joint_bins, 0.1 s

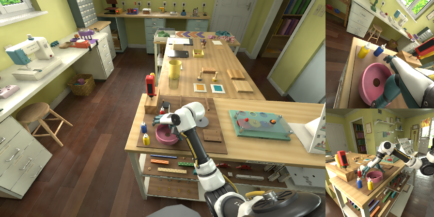R joints 13 14 115 32 -91 -20, 470 -227 38, 1 1 -100, 84 54 2, 96, tips 15 -34 109, 21 127 110, 4 127 111, -12 128 107, -29 120 89. Torso joints 390. Base. Head -23 42. Camera 75 -36 617, 67 -29 -69, -39 -92 0

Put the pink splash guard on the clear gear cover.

127 128 127 128 129 127 255 128 128 128 128 128 128 128 128 128 128 128 128 128 128 128 128 128 128 128 128 128
